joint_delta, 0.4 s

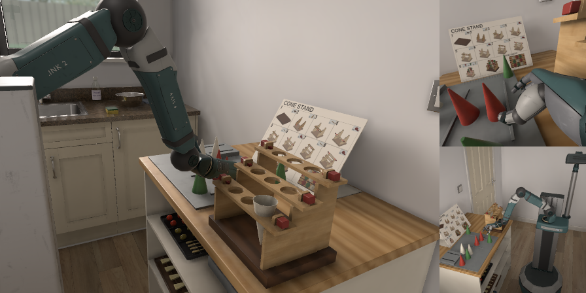R joints 75 50 109 -39 64, 267 -611 72, 67 -39 -64, -50 -86 0, 35, tips 15 12 124, 15 81 125, 7 44 74. Torso joints 722. Base. Camera -538 -133 473, 83 -46 -31, -48 -88 4

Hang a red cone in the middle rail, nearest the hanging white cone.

R494556478431535500t500501500i500500500m500500500 B500500500
